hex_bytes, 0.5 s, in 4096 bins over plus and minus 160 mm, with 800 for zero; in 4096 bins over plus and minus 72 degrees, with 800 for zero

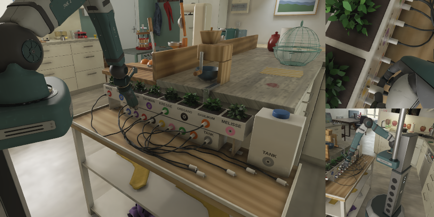R -171 399 1024, -23 59 78, 49 76 -43, 2, tips 16 34 106, 19 58 109, 7 45 62. Base. Camera 504, 0 39 92, 100 1 0

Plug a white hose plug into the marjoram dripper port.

80F8028037F5802808FFF8288A7762833776757800800800800800800
